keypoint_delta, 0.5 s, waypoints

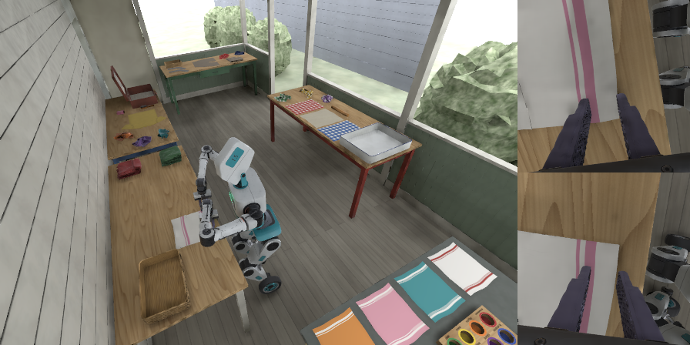R -500 1458 1342, -7 99 -7, 92 9 37, 34. L -423 1457 1139, -9 100 -2, 93 9 37, 34. Base. Camera 1506, -3 64 77, 100 5 0

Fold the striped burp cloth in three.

R508535498498501510498501509 L506536506501500495501500495
